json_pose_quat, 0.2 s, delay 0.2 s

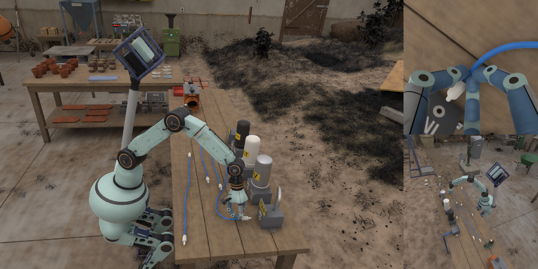R 484 -353 43, 7 -30 -95, -3 95 -30, 3, tips 0 -12 146, 7 7 145, -3 5 147. Base. Camera 162 -1235 1015, 13 86 -50, 99 -12 4
{"arm": {"position": [0.484, -0.353, 0.043], "rotation": [0.033, -0.022, 0.987, -0.153], "gripper": 0.003, "thumb": [0.000, -0.012, 0.146], "index": [0.007, 0.007, 0.145], "middle": [-0.003, 0.005, 0.147]}, "base": [0.000, 0.000, 0.000]}

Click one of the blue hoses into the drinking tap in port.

{"arm": {"position": [0.509, -0.355, 0.047], "rotation": [0.030, -0.031, 0.987, -0.152], "gripper": 0.015, "thumb": [0.000, 0.007, 0.135], "index": [-0.013, -0.008, 0.129], "middle": [0.020, -0.012, 0.126]}}
